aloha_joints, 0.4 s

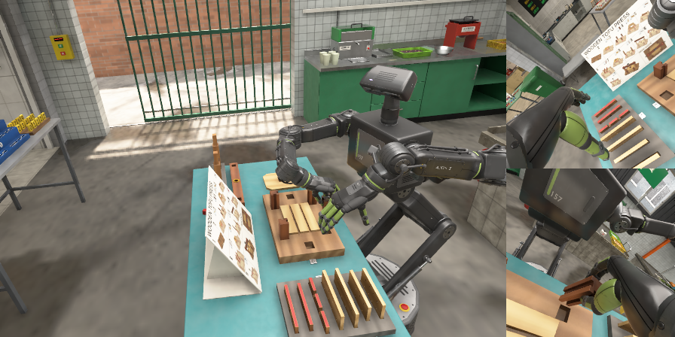R joints 91 -3 -87 63 142 -98 -92, 347 106 166, -26 8 -96, -92 28 27, 24, tips 16 27 124, 23 65 125, 6 65 125, -10 42 56, -22 42 51. L joints -18 118 34 91 119 -64 -4, 481 382 314, 0 0 -100, -94 34 0, 96, tips 15 12 123, 21 -106 124, 4 -106 125, -13 -107 122, -28 -104 102. Torso joints 344. Base. Camera 938 972 903, -29 -82 -49, -93 36 -6
[-0.322, 2.064, 0.585, 1.596, 2.082, -1.114, -0.062, 1.00, 0.015, 0.012, 0.123, 0.021, -0.106, 0.124, 0.004, -0.106, 0.125, -0.013, -0.107, 0.122, -0.028, -0.104, 0.102, 1.592, -0.048, -1.510, 1.092, 2.483, -1.716, -1.603, 0.25, 0.016, 0.027, 0.124, 0.023, 0.065, 0.125, 0.006, 0.065, 0.125, -0.010, 0.042, 0.056, -0.022, 0.042, 0.051, 0.344, 0.000, 0.000, 0.000]

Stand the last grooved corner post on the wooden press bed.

[-0.323, 2.064, 0.585, 1.598, 2.082, -1.112, -0.060, 1.00, 0.015, 0.012, 0.123, 0.021, -0.106, 0.124, 0.004, -0.106, 0.125, -0.013, -0.107, 0.122, -0.028, -0.104, 0.102, 1.542, -0.124, -1.545, 0.983, 2.426, -1.742, -1.704, 0.09, 0.017, 0.045, 0.118, 0.023, 0.055, 0.122, 0.006, 0.057, 0.122, -0.010, 0.042, 0.056, -0.022, 0.042, 0.051, 0.343, 0.000, 0.000, 0.000]
